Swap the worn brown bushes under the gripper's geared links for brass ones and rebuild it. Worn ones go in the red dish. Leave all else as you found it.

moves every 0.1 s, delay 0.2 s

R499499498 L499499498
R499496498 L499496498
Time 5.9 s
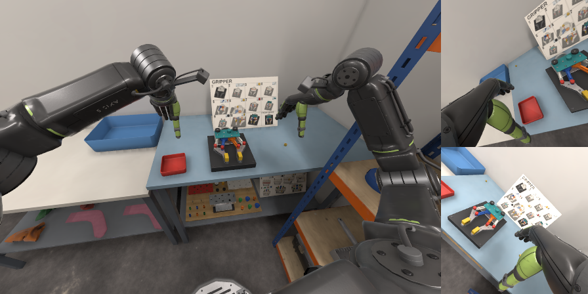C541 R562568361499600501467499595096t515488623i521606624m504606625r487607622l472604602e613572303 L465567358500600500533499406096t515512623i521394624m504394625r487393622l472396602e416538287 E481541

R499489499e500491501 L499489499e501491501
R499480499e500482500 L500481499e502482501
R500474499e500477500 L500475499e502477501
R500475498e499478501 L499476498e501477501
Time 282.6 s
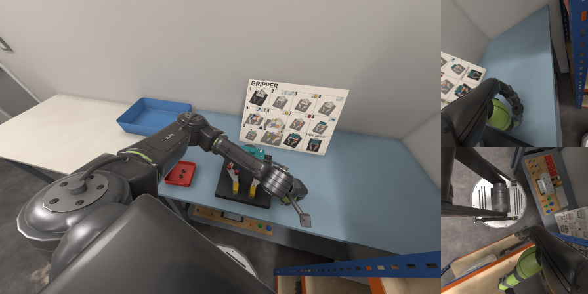C549 R554667195517576437478565573096t515488623i521606624m504606625r487607622l472604602e524592144 L565636305500600500407500464022t515474624i523438625m506437625r490459558l479459553e480579339 E533549

L500492501
L499485501m500507497r500499499
L499475502500499500500e501484505
L498467506499497500500e501478506
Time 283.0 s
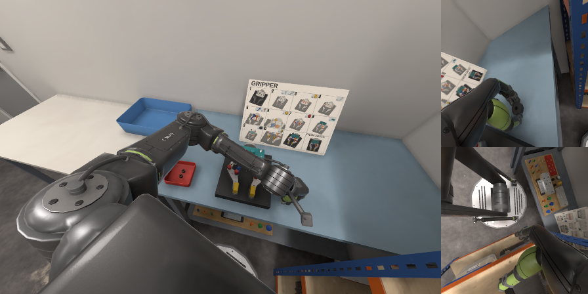C549 R554667195517576437478565573096t515488623i521606624m504606625r487607622l472604602e523592144 L565633305500600500407500464022t515474624i523438625m506437625r490458557l478458552e480577340 E533549

L494462516500492500500
L490462526500487500500
L486474539499481501500
L483490549499476501500t501486497m499508497r499499499l500500499
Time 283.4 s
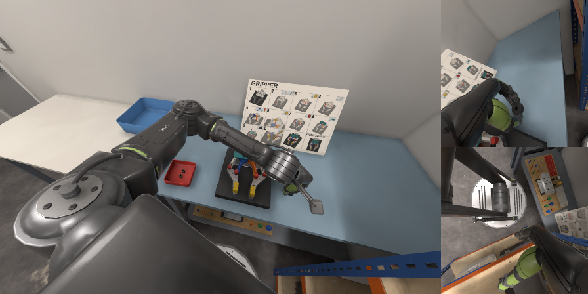C549 R554667195517576437478565573096t515488623i521606624m504606625r487607622l472604602e523592144 L563619310501600500410501456022t515475624i523438625m507437625r490458556l478458551e479570342 E533549

L481498553500474500500t501488498m499507497e479496504
L482500552500475500500e481497503
L483500550500476500500e485497502
L484500546500477500500e489498501
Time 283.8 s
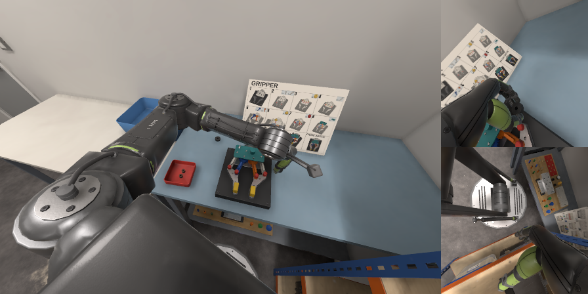C549 R554667195517576437478565573096t515488623i521606624m504606625r487607622l472604602e524592144 L556615330500600499431500428022t515475624i523438625m506437625r490457556l478458551e471566344 E533549

L486500539501480501500t501487497e492499501
L488501532501484501500t501488497e496500500
L492504524501488500500e496501500
L494506517500492500500t500488497
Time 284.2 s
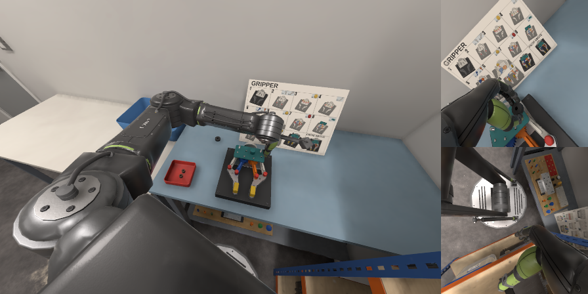C549 R554667195517576437478565573096t515488623i521606624m504606625r487607622l472604602e524592144 L549615349500600499457499410022t515475625i523438625m506438625r490457555l478458551e465565345 E533549

L497505509500496500500
L499503503i500504499
hold
hold
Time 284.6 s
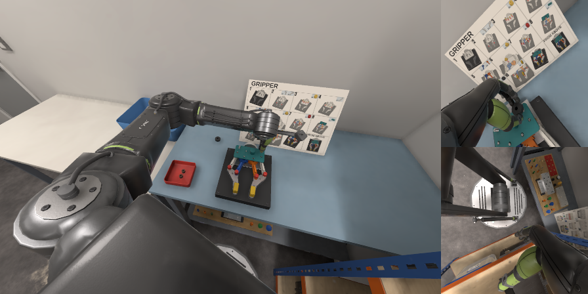C549 R554668195517576437478565573096t515488623i521606624m504606625r487607622l472604602e524592144 L547618355500600500467500406022t514475624i524438625m506437625r490457555l478458551e464566345 E533549

hold
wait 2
L501499499500499500500
hold
hold
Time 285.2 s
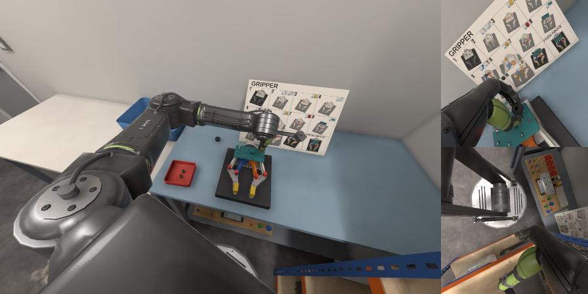C549 R554668195517576437478565573096t515488623i521606624m504606625r487607622l472604602e524592144 L547618355500600500467500406022t514475624i524438625m506437625r490457555l478458551e464567345 E533549

hold
L500501501
L499503502
L499503502
L500502501
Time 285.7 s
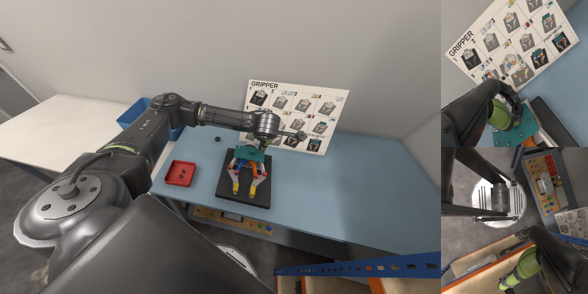C549 R554668195517576437478565573096t515488623i521606624m504606625r487607622l472604602e524592144 L547618355500600500468500405022t514475624i524438625m506437625r490457555l478458551e464567345 E533549

L500502500
L500503499
hold
hold
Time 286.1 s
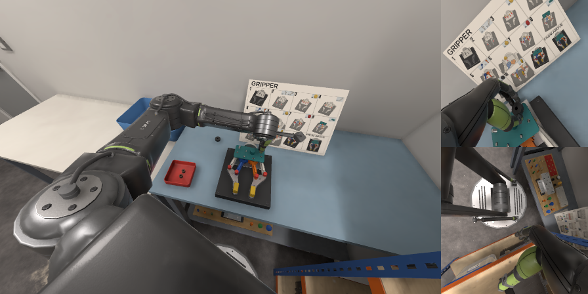C549 R554668195517576437478565573096t515488623i521606624m504606625r487607622l472604602e524592144 L547620356500600500468500405022t514475624i524438625m506437625r490457555l478458551e464568345 E533549

hold
L500500500
L500501500
L500502500
L500503500
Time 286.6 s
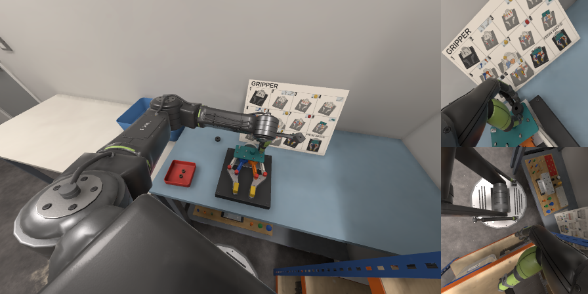C549 R554668195517576437478565573096t515488623i521606624m504606625r487607622l472604602e524592144 L547620356500600500468500405022t514475624i524438625m506437625r490457555l478458551e464568345 E533549

L500503500
L500502500500502500500t501487497i499505499m500508497
L499502500500512500500t501485496m500508496
L499502500500523500500t501483496i499506498m500509496
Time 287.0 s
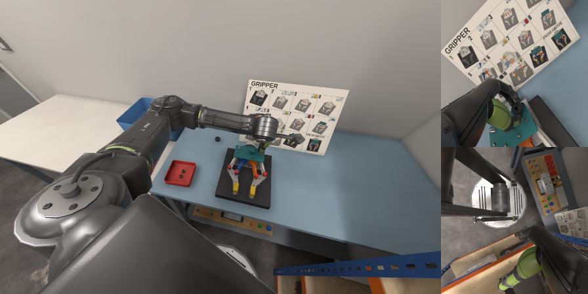C549 R554668195517576437478565573096t515488623i521606624m504606625r487607622l472604602e524592144 L547621356500600500468500405022t514475624i524438625m506438625r490457555l478458551e464568345 E533549

L499502500500529501500t500482495
L499502500500528500500t500487497i499505499m500507498e479492501
L499501501500517500500t500496499i499502500m500502499
L499501501500506500500t500501500i500499500m500499500
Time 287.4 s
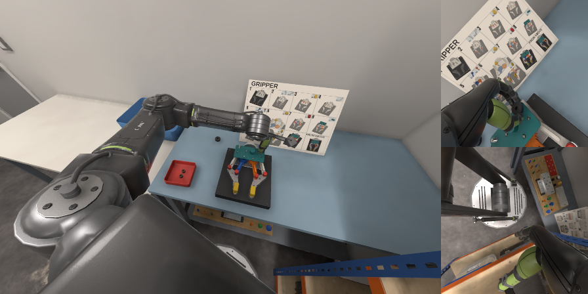C549 R554668195517576437478565573096t515488623i521606624m504606625r487607622l472604602e524592144 L547621356500600500442500418021t515474624i524439625m506438624r490457555l478458551e458567345 E533549

Lt499503500i500497500m500497500
Lt499505500i500495500m500495500
Lt499506500i500489500m500491501r500502504l500501504
Lt499503500i500492500r500501503l500501503
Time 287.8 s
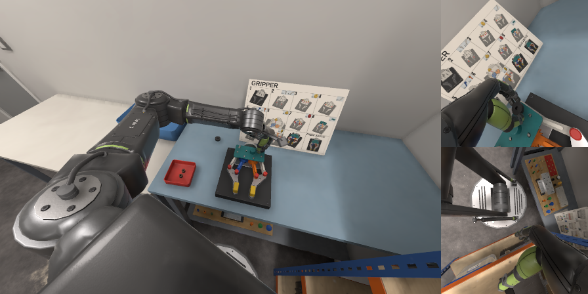C549 R554667195517576437478565573096t515488623i521606624m504606625r487607622l472604602e524592144 L547621356500600500430500428025t516477624i524437626m506436624r490457555l478458551e455565345 E533549

Lt500499500r500502506l501502505
Ll501500503
L500499498l500499503
L499498498r500500502l500500502
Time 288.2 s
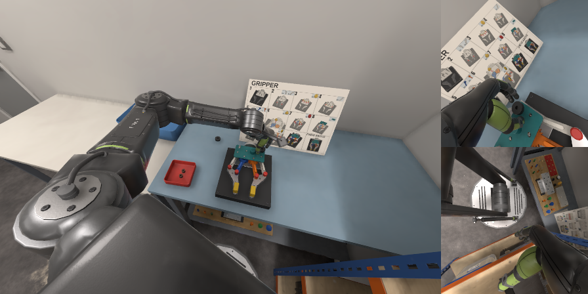C549 R554667195517576437478565573096t515488623i521606624m504606625r487607622l472604602e524592144 L547621356500600500431500428039t515481624i524427626m506428625r490459560l478460554e455565345 E533549

L497492499r500500502l500500502
L495486502500499500500t500504500i500496500m500496500r500500502
L486485510500497500500r500500502l501500501
L475489518500494500500
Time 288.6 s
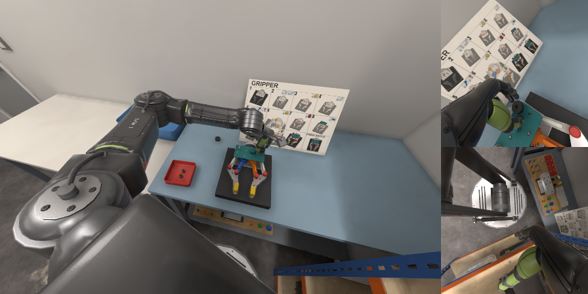C549 R554667195517576437478565573096t515488623i521606624m504606625r487607622l472604602e524592144 L547620355500600500431500428037t515479624i524427626m506427625r490460564l478460558e454565345 E533549

L463494527500492500500l501501501
L456498531500491500500r500500501
L453499533500490500500
L453499534500489501500e467492490
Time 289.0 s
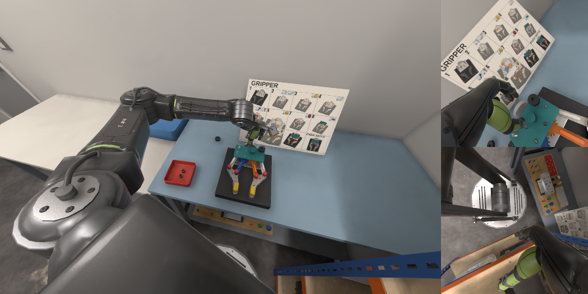C549 R554667195517576437478565573096t515488623i521606624m504606625r487607622l472604602e524592144 L534615365500600500438500422045t515483624i524423626m507423625r490460566l479460559e440562343 E533549

L453499535500489501500
L455501533500490500500
L460511529500491500500
L467521524500492500500
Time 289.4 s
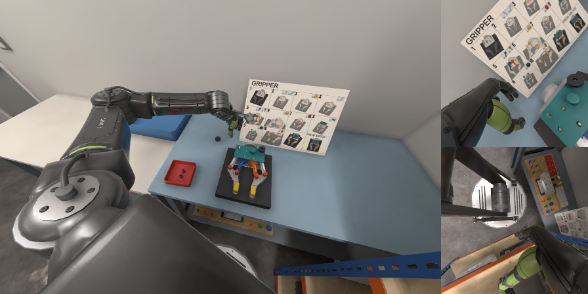C549 R554667195517576437478565573096t515488623i521606624m504606625r487607622l472604602e524592144 L516615377500600500450500414045t515483624i524423626m507423625r490460566l479461560e429560339 E533549

L480529514500495500500
L491531507
L497527502500499501500
L500520501e505504502
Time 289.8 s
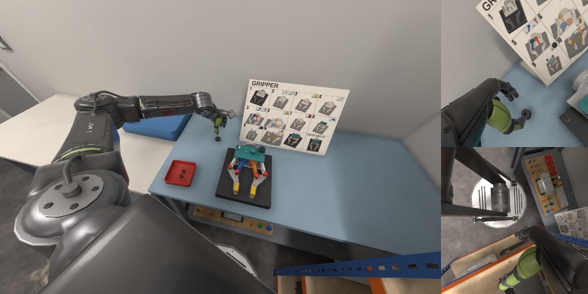C549 R554667195518576437478565573096t515488623i521606624m504606625r487607622l472604602e524592144 L501623387501600500460500409045t515483624i524423626m507423625r490460566l479461560e423562336 E533549

L501512500
L501504500
L500501499
hold
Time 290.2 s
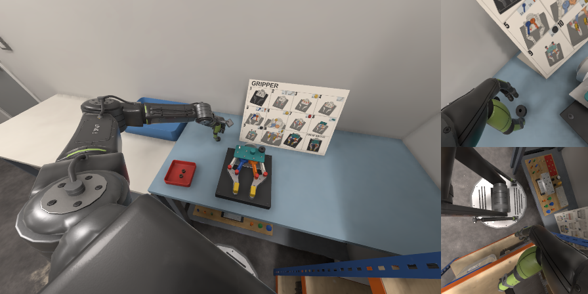C549 R554667195517576437478565573096t515488623i521606624m504606625r487607622l472604602e524592144 L500633388500600500460500408045t515483624i524423626m507423625r490460566l479461560e424564336 E533549

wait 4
L502499500
hold
hold
hold
L499504500
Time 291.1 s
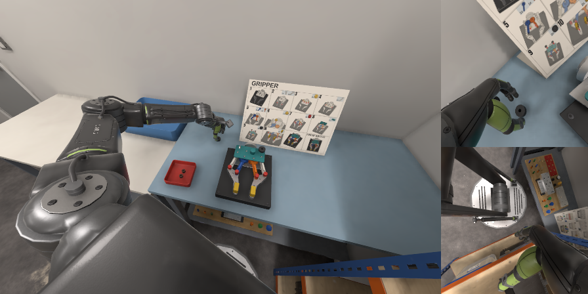C549 R554667195518576437478565573096t515488623i521606624m504606625r487607622l472604602e524592144 L500633388500600500460500408045t515483624i524423626m507423625r490460566l479461560e424565336 E533549

L497510500
L497511499500499500500
L499509499
L501507500
L501505500t500495500i500506500m500505500
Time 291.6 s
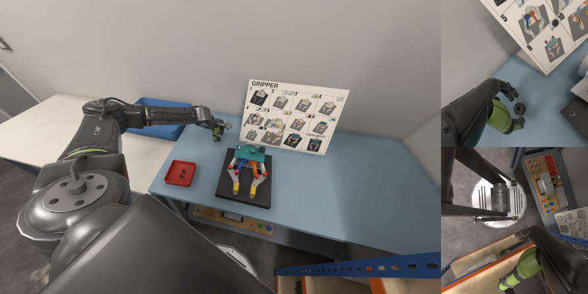C549 R554667195518576437478565573096t515488623i521606624m504606625r487607622l472604602e524592144 L499637388500600500461500408045t515483624i524423626m506423625r490460566l479461560e424566336 E533549

hold
Lt500495500i500506500m500505500
Lt500496500i500506500m500505500
Lt500496500i500506500m500505500
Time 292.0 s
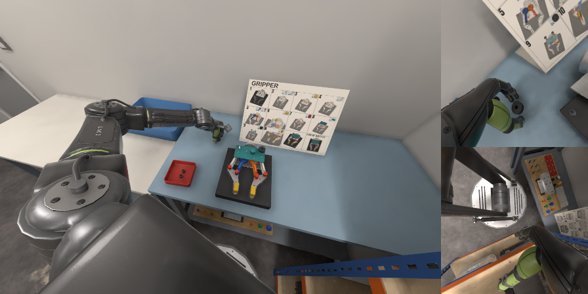C549 R554667195518576437478565573096t515488623i521606624m504606625r487607622l472604602e524592144 L499639388500600500461500408037t515480624i524428626m506427625r490460566l479461560e424567336 E533549

Lt500496500i500506500m500505500
Lt500495500i500506500m500505500
Lt500495500i500506500m500506500
Lt500499500i499502500m500501500
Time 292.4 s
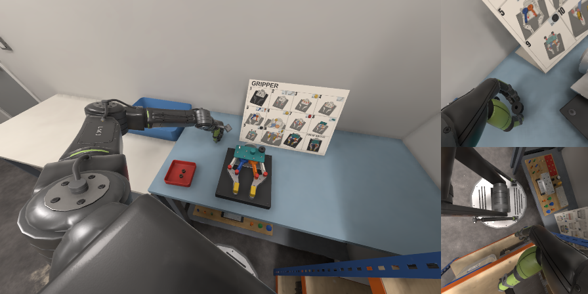C549 R554667195518576437478565573096t515488623i521606624m504606625r487607622l472604602e524592144 L499639388500600500461500408026t515475625i524435626m506433626r490460566l479461560e424567336 E533549

Lt500492498i499504498m500503498r500500499l500500499
Lt501485496i498507497m499505497r500500497l500500497
Lt502481495i499509497m499508497
Lt502482495r500500497l501500497
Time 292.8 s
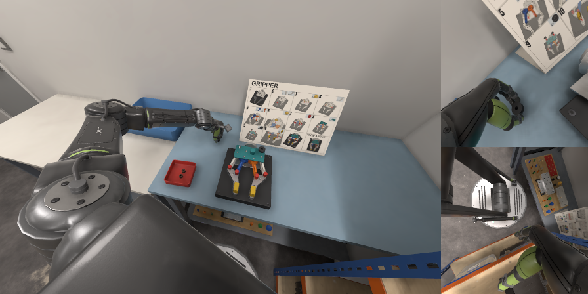C549 R554667195518576437478565573096t515488623i521606624m504606625r487607622l472604602e524592144 L499639388500600500461500408023t515475625i524437626m507436626r490460566l479461559e424567336 E533549

L501497499i499510497m500509497r500500497
L501494499l501499498
L501491500r500500497l500499498
L501489500
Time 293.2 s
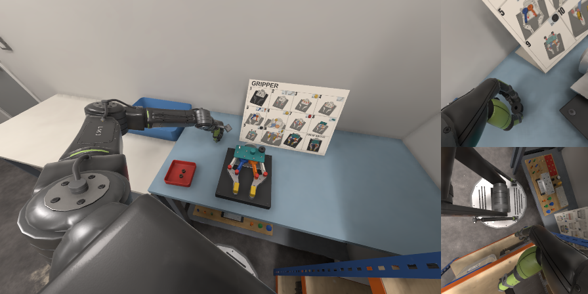C549 R554667195518576437478565573096t515488623i521606624m504606625r487607622l472604602e524592144 L499639388500600500461500408021t515473624i524438625m506436625r490460562l479461556e424567336 E533549

L501492500t501482495r500499497l500500498
hold
Lt502482495r500499498l500499498
hold
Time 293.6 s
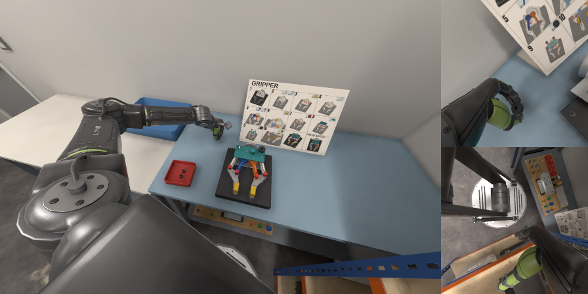C549 R554667195518576437478565573096t515488623i521606624m504606625r487607622l472604602e524592144 L499636388500600500461500408021t515473624i525438625m506436625r490460559l479460553e423566335 E533549

L501498500
L501492499r500499499l500499499
L501485499
L502476498
L505469496r499498499
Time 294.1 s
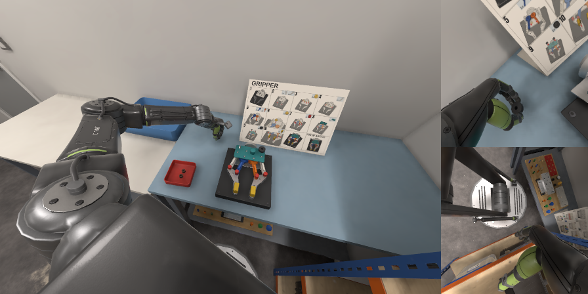C549 R554667195518576437478565573096t515488623i521606624m504606625r487607622l472604602e524592144 L499633388500600500461500408021t515473625i525438625m506436625r490459556l478458551e423564335 E533549

L511463490
L517463482
L525475473500501500500e509492506
L531489466e517496509
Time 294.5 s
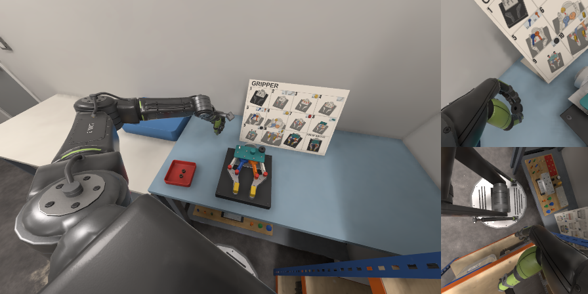C549 R554667195518576437478565573096t515488623i521606624m504606625r487607622l472604602e524592144 L501622386500600500461500408020t515473624i525440625m506436625r490457556l478458551e422562335 E533549

L532497464
L530499467
L527500471
L522501476
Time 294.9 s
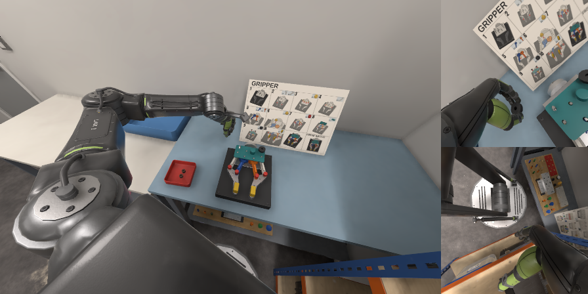C549 R554667195518576437478565573096t515488623i521606624m504606625r487607622l472604602e524592144 L514615371500600500460500408020t515473624i525440625m506436625r489457555l478458551e430561340 E533549

L517502481500501500500
L512503486
L507503493
L503503497
